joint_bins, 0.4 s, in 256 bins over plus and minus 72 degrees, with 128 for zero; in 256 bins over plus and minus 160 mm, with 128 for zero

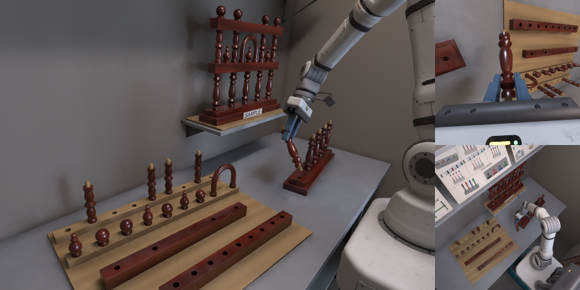R joints 29 17 120 30 60 -47, 449 -104 216, 2 47 -88, 1 88 47, 24. Torso joints 507. Base. Camera 94 684 494, 59 -72 -36, -76 -65 6

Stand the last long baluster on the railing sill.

154 121 151 167 114 41 0 128 128 128 128
